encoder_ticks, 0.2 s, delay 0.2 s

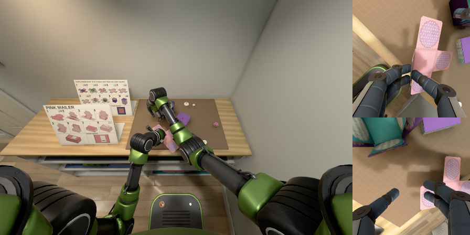R joints -31 42 68 13 -78 160, 631 139 146, -9 -7 -99, -60 -79 11, 45, tips 0 -31 146, 12 30 146, -12 31 147. L joints -16 -11 137 15 -75 146, 452 101 145, 31 3 -95, 65 -74 19, 0, tips 0 7 145, 12 -7 146, -12 -7 146. Torso joints 628. Base. Head 0 52. Camera 110 0 807, 62 0 -79, 0 -100 0
1692,2528,2817,2197,1156,3871,45,0,-31,146,12,30,146,-12,31,147,1862,1920,3607,2218,1196,3713,0,0,7,145,12,-7,146,-12,-7,146,628,0,0,2048,2047,2636

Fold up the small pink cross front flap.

1682,2536,2793,2191,1140,3871,45,0,-32,145,12,30,146,-12,31,147,1856,1910,3590,2205,1243,3704,0,0,-1,141,12,1,142,-12,0,142,628,0,0,2048,2047,2636
